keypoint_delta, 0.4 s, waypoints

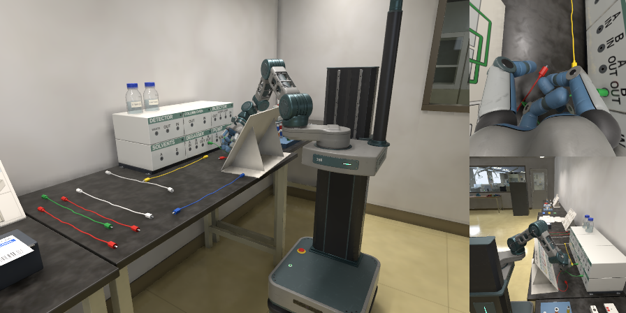R -59 403 1487, -51 72 -46, -43 25 87, 11, tips 0 -41 158, 8 0 150, 0 -11 140, 23 0 98. Base. Camera 1250, -1 29 96, 100 2 0

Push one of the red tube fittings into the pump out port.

R490528494501496494496500505t500500500i489500493m500506505r500500500 B500500500
